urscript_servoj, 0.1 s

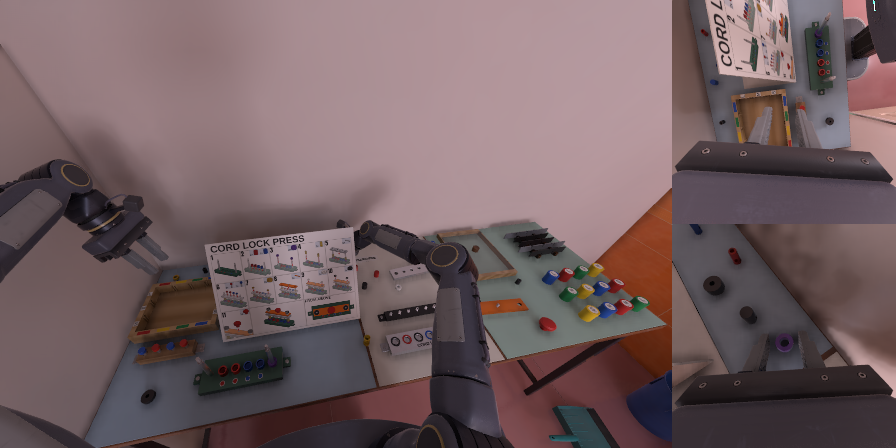R joints 21 75 36 52 -19 42 -66, 715 -119 19, 33 58 -74, 87 -50 0, 38. L joints 33 30 35 62 -18 97 -103, 501 330 305, -7 -33 -94, -98 21 0, 31. Torso joints 493. Base. Camera 58 -15 735, 76 -14 -64, -18 -98 0
servoj([0.3695, 1.3102, 0.6247, 0.9029, -0.3396, 0.7274, -1.1562]) # right
rq_move(166) # right
servoj([0.5749, 0.5230, 0.6193, 1.0804, -0.3067, 1.6853, -1.8059]) # left
rq_move(182) # left
set_torso([0.493])
set_base([0.000, 0.000, 0.0000])

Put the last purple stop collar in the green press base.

servoj([0.3708, 1.3135, 0.6237, 0.9032, -0.3403, 0.7236, -1.1580]) # right
set_base([0.000, 0.000, -0.0001])
